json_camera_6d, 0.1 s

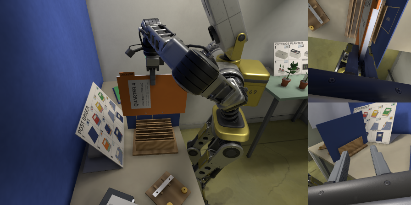R 168 -202 1202, -63 47 -62, -77 -36 52, 40. L -6 -88 704, 2 81 59, -6 -59 81, 7. Base. Camera 1540, -2 -81 -59
{"right": {"position": [0.168, -0.202, 1.202], "rotation": [-0.019, -0.806, -0.591, -0.773, -0.364, 0.520], "gripper": 0.040}, "left": {"position": [-0.006, -0.088, 0.704], "rotation": [-0.998, 0.049, -0.033, -0.056, -0.589, 0.806], "gripper": 0.007}, "base": [0.000, 0.000, 0.000]}

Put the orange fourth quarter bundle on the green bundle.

{"right": {"position": [0.169, -0.202, 1.202], "rotation": [-0.019, -0.806, -0.592, -0.773, -0.364, 0.520], "gripper": 0.040}, "left": {"position": [-0.007, -0.136, 0.693], "rotation": [-0.995, 0.056, -0.078, -0.096, -0.602, 0.792], "gripper": 0.000}, "base": [0.000, 0.000, 0.000]}
